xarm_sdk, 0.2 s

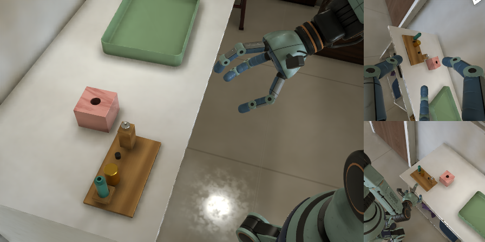R 289 -51 256, 53 65 -54, 84 -42 33, 87, tips 0 -57 147, 42 24 147, -42 24 147. Base. Camera 120 394 733, 32 -51 -80, -81 -59 5
arm.set_servo_cartesian([289.3, -51.4, 256.0, 148.2, -51.0, 89.3])
arm.set_gripper_position(520)
arm.move_thumb(0.0, -57.1, 146.7)
arm.move_index(42.1, 24.3, 146.8)
arm.move_middle(-42.1, 24.3, 146.8)
base.move(0.0, 0.0, 0.0)

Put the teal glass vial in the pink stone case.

arm.set_servo_cartesian([306.7, -16.3, 245.7, 151.7, -43.5, 92.2])
arm.set_gripper_position(408)
arm.move_thumb(0.0, -48.1, 146.7)
arm.move_index(32.1, 18.3, 146.8)
arm.move_middle(-32.1, 18.3, 146.8)
